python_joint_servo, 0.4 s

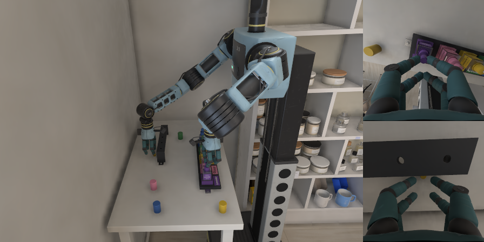R joints 46 5 -60 47 -137 76 130, 524 -78 39, -1 1 -100, 7 100 0, 26, tips 18 -21 131, 19 21 131, -19 21 131, -19 -21 131. L joints 75 48 -124 135 -132 68 20, 243 149 112, 0 0 -100, 20 -98 0, 8, tips 19 13 131, 19 -12 131, -19 -6 128, -19 6 128. Torso joints 896. Base. Camera 373 977 741, -1 -89 -46, -100 4 -4
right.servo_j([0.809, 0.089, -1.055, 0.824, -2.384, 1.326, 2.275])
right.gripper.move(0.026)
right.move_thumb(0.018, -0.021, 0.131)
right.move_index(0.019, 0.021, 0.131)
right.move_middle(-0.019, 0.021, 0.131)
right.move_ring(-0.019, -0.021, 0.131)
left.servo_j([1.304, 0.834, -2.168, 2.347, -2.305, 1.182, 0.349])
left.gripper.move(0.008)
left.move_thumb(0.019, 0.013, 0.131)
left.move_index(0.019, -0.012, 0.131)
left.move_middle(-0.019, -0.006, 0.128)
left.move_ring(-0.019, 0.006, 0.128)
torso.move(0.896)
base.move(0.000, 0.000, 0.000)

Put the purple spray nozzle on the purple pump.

right.servo_j([0.813, 0.027, -1.068, 0.678, -2.393, 1.238, 2.235])
right.gripper.move(0.013)
right.move_thumb(0.018, -0.014, 0.131)
right.move_index(0.019, 0.014, 0.131)
right.move_middle(-0.019, 0.014, 0.131)
right.move_ring(-0.019, -0.016, 0.131)
left.servo_j([1.316, 0.843, -2.164, 2.364, -2.294, 1.191, 0.347])
left.gripper.move(0.018)
left.move_thumb(0.019, 0.018, 0.131)
left.move_index(0.019, -0.017, 0.131)
left.move_middle(-0.019, -0.011, 0.128)
left.move_ring(-0.019, 0.011, 0.128)
